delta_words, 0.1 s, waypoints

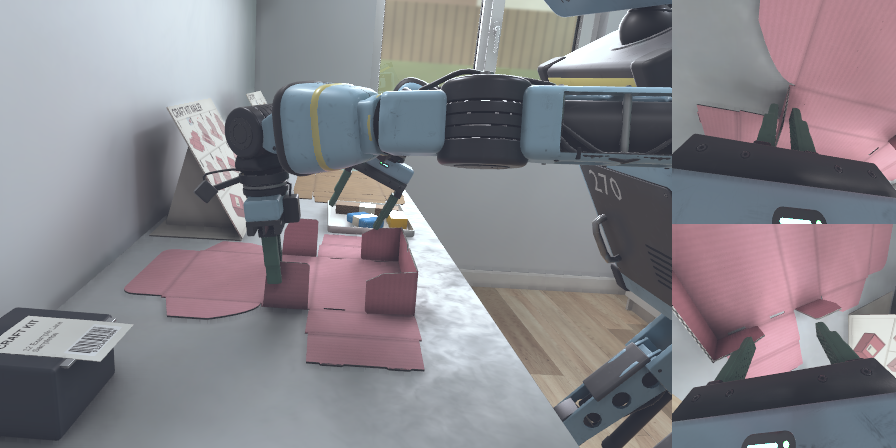R 54 244 975, -41 91 2, -91 -41 4, 85. L -72 284 736, 14 99 -1, 1 1 100, 17. Base. Camera 343, 2 27 96, 100 -6 0

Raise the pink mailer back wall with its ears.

R right 2 down 5 tipaway 0 open 1 L right 0 tipaway 0 close 17 B500500500
